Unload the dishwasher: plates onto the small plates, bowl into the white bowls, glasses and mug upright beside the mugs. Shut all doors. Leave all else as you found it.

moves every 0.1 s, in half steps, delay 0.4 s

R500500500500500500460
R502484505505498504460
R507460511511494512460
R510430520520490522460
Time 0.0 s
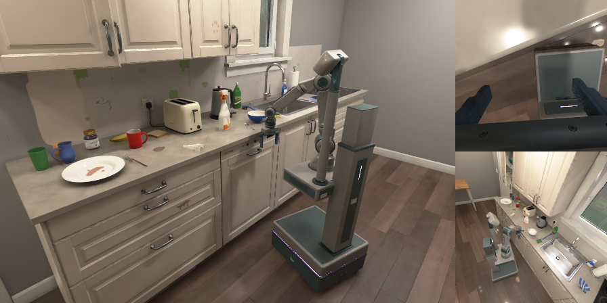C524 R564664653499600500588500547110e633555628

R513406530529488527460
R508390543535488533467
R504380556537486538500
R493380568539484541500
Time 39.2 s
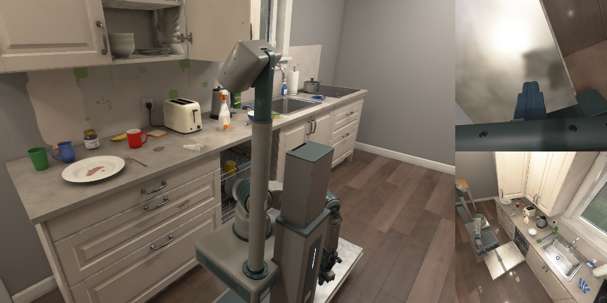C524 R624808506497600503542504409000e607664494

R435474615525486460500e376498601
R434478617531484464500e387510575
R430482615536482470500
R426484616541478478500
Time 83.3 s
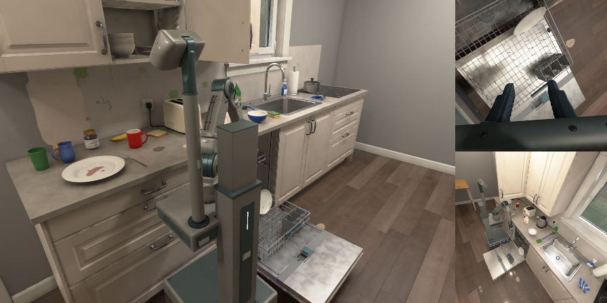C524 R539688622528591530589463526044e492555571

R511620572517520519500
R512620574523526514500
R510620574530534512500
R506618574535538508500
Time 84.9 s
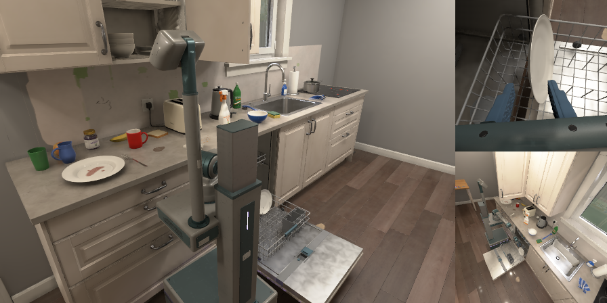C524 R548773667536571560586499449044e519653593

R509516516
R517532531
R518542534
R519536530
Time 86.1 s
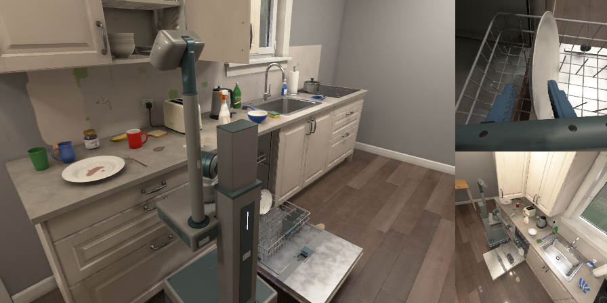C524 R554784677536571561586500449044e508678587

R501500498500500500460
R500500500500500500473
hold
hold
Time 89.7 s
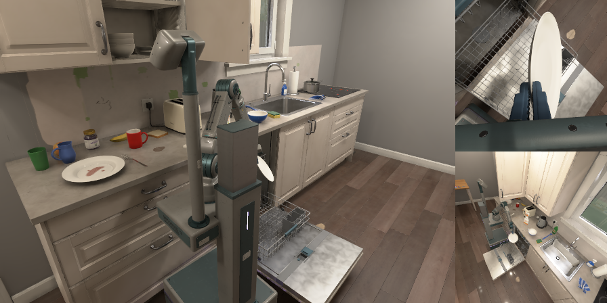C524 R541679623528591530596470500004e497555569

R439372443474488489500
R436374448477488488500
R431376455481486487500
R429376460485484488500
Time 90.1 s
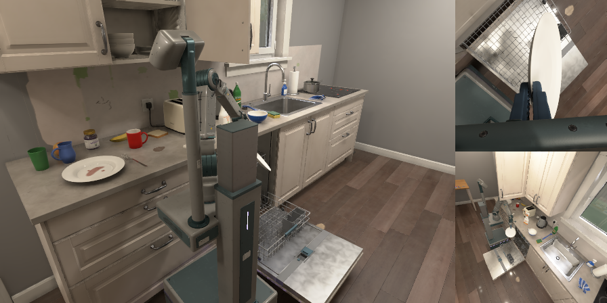C524 R529650608533594508593466515004e472539546

R423376465489484488500
R421378466494484487500
R418378469496482486500
R415380470501482485500
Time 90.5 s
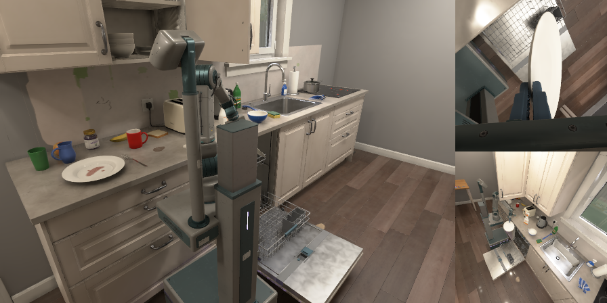C524 R517628599540592499589462527004e474534526

R411380475505480485500
R409382477508480484500
R409382477512478483500
R407382480515476482500
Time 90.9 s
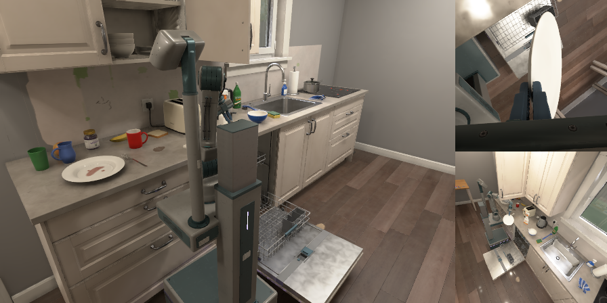C524 R498600591549587501580455540004e484534505

R407380482519472483500
R403382485522470484500
R401382487526466486500
R402380489528462486500
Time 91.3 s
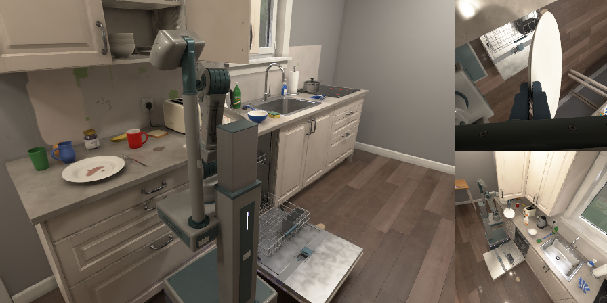C524 R480576586557581516568443547004e488535499

R401380491529458489500
R401380493529456491500
R400380495530452492500
R399378499532450494500
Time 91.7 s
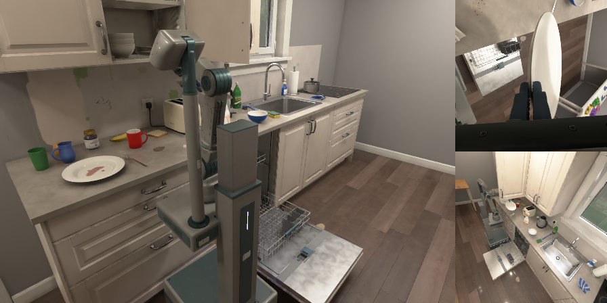C524 R462555583557572539553431550004e488535499

R398378502529446495500
R396380508527444495500
R395388523522442493500
R397398540516442491500
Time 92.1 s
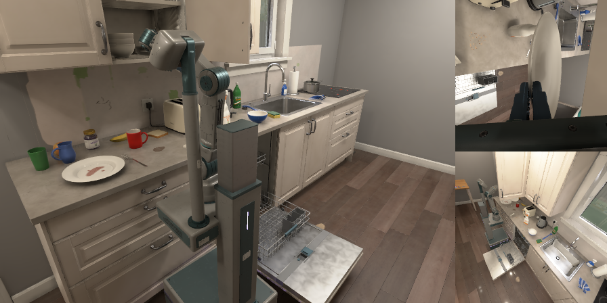C524 R439527581540556573530417547004e485534502

R411424568512446491500
R427452593506454494500
R449480611504462495500
R462498622503468499500
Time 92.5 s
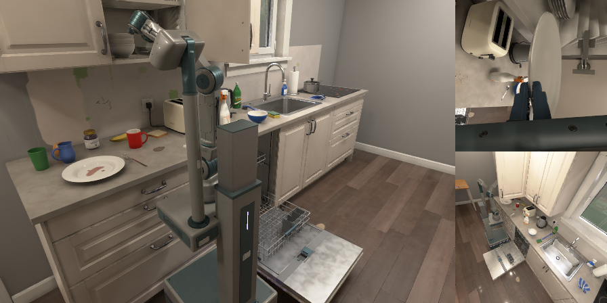C524 R420506583511544589510410543004e480533506

R469508625504470501500
R474510622504474501500
R479510609502478501500
R484508588502482501500
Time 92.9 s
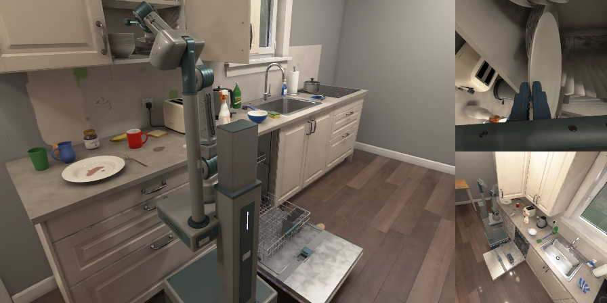C524 R405498602484542589492409541004e470533514

R495502551
R502498520
hold
hold
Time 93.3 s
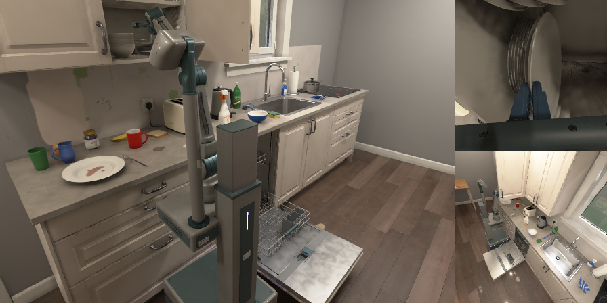C524 R398500627465542584483409538004e460535527

R502498501501500503500
R502498501503500503500
R501502504501500503500
R497512509497502503500
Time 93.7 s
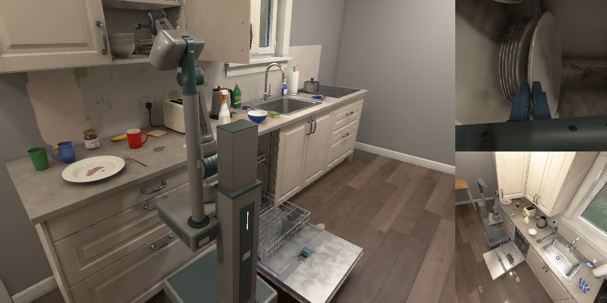C524 R398500629465541584483409538004e459535529

R495520513494502504500
R495522509497502503500
R499514502497502501500
hold
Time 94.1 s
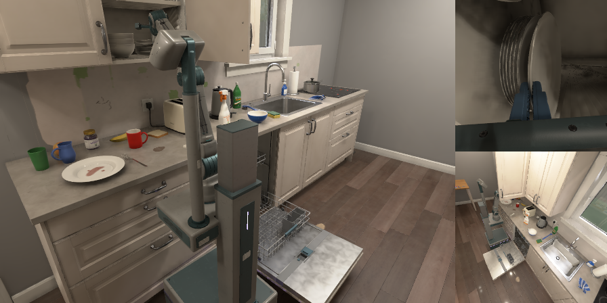C524 R398501630465542584485409539004e459535529

R499500502500500500518
hold
hold
R500502500
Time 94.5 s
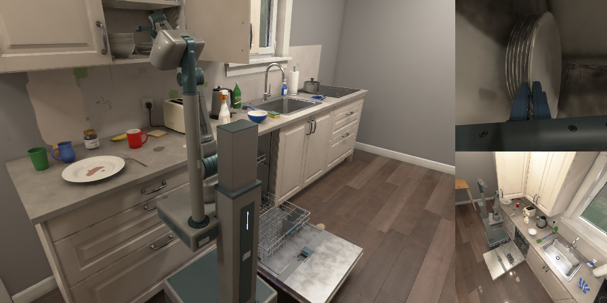C524 R398505631465545582486411543004e459536530

R505502487
R514500467
R518490460
R515478476
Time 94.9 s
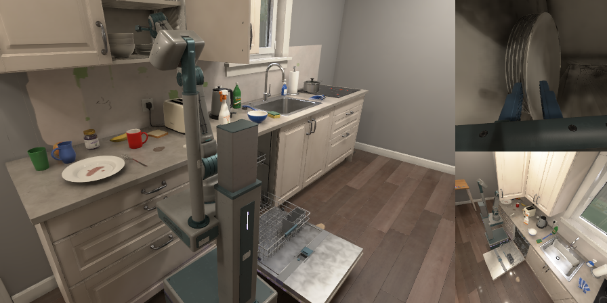C524 R398505632465544583486410542022e459536530

R503478503
R492486523
R488496528
R489502526
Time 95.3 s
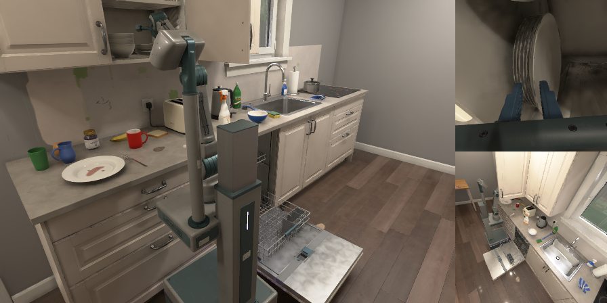C524 R401503625465544583486410542022e463534525

R492502523
R493502521
R494504517
hold
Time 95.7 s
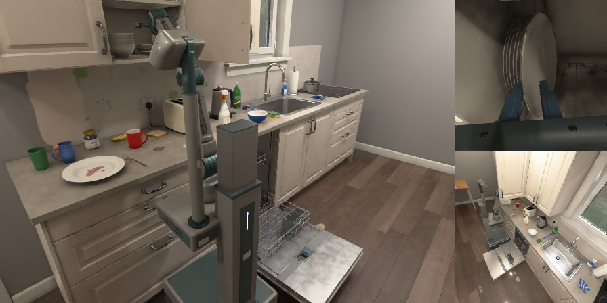C524 R399502630465545582486411542022e458536531

R505496485
R518492453
R533488423
R542488403
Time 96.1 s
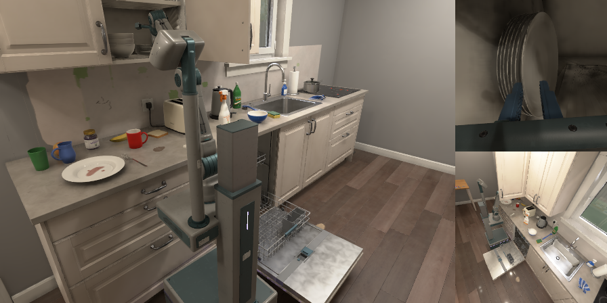C524 R397502634465545582486411542022e456537534

R539490406
R533492418
R523494447
R511498474
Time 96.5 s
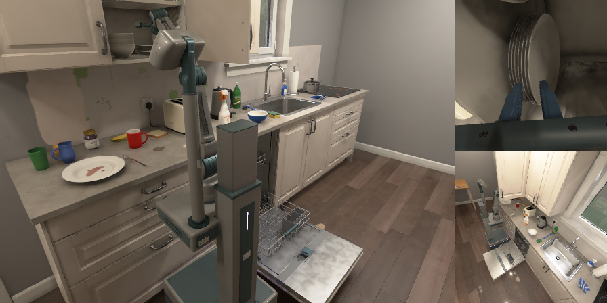C524 R402501623465544583486410542022e462534526

R501500496
hold
hold
hold
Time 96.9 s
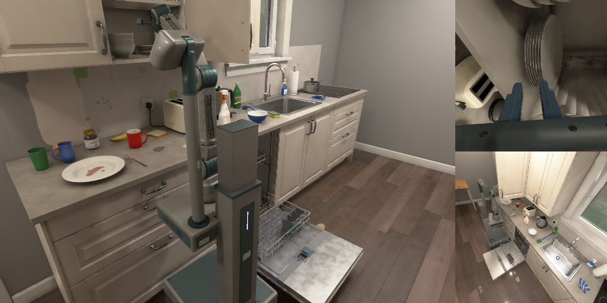C524 R408499608465544583486410542022e473533513

R519524507495508507524
R539550516494518513500
R562578522491526520500
R574596524488532523500
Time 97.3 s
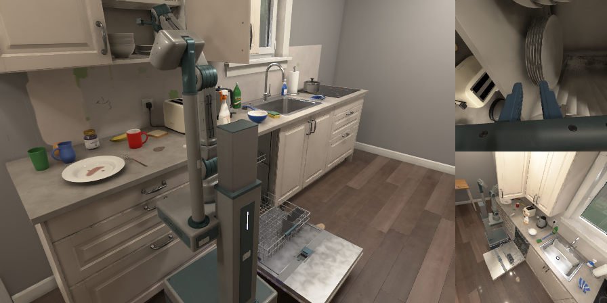C524 R408499608465544583486410542022e474533513

R584606525486534523500
R590608523484536522500
R591610519479538522500
R591612517476540521500
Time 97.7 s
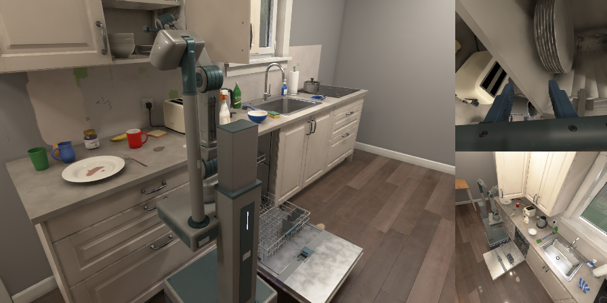C524 R419514612473546585505413549046e482534505

R591612517472542520500
R594610516469544521500
R593608511469546523500
R594608509471546524500
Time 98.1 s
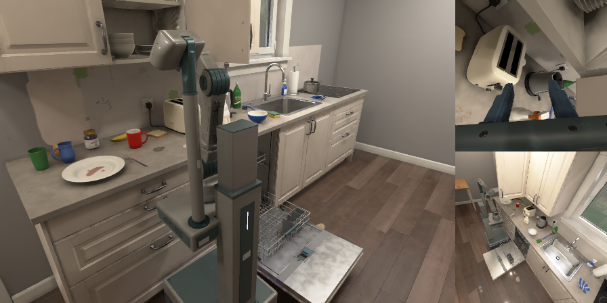C524 R438536617488554583532423555046e487535497

R594606509472544524500
R593604511476542526500
R593602511480542527500
R594600509486542527500
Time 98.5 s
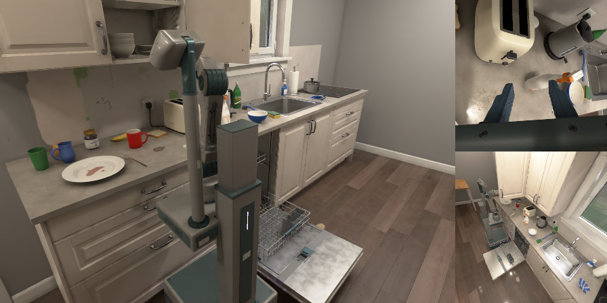C524 R457559620503570571561442554046e485535497

R596600510489540526500
R598598511491540525500
R598596511495538521500
R599594509496536518500
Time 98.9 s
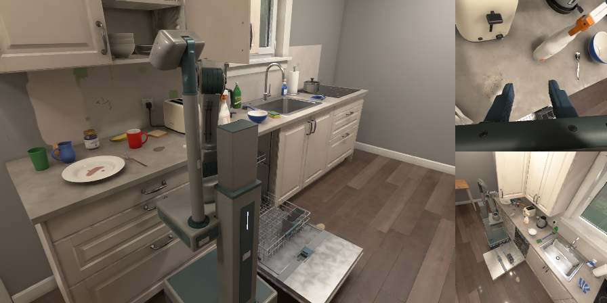C524 R476581622508581559585464539046e482534501

R600592510495534513500
R602592510497532509500
R604590511496530505500
R606590507497528501500
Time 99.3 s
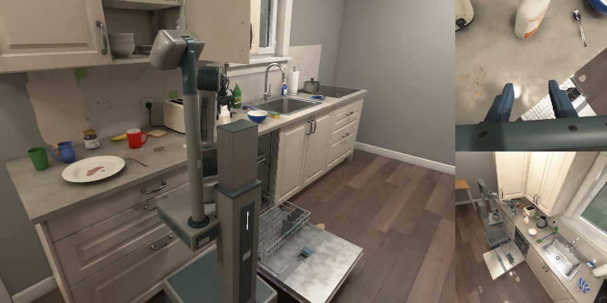C524 R494598625509584553596478518046e481533506

R603592508500526500500
R600594505503524499500
R595598506504524501500
R587604507505522504500
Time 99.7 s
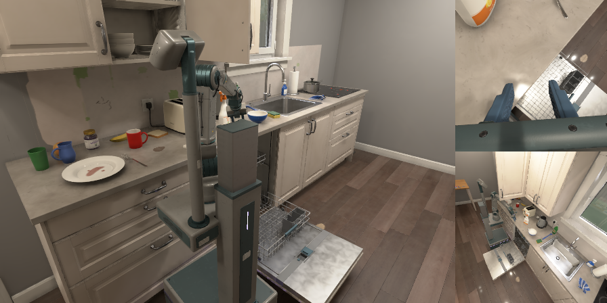C524 R516617627515587548599485497046e477533521

R573614510504522514500
R556620515505522523500
R534626524509520535500
R513628530512520544500
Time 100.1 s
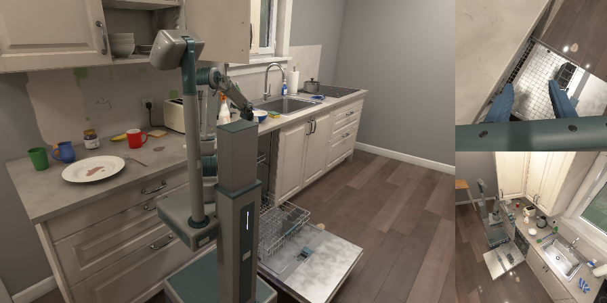C524 R536638629522586546597486479046e477537542

R491622537517520548500
R471612547521522550500e611578534
R456598554523526548500e593580532
R447586562524528546500e575580533
